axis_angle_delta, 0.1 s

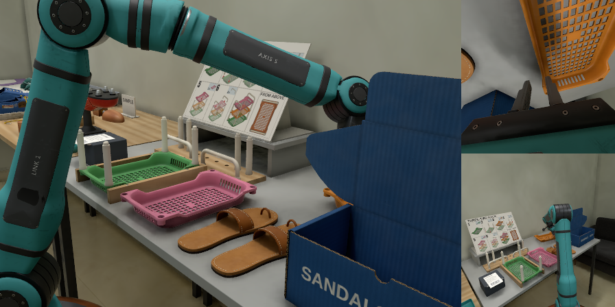R 722 -361 847, 5 -44 -90, 100 -2 7, 29. Base. Camera 91 -925 1195, 44 85 -29, 89 -46 1

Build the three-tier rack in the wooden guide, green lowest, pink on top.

position: 1.0 2.9 0.0; rotation: -0.64 0.05 0.77 0.6
base: 0.0 0.0 0.0
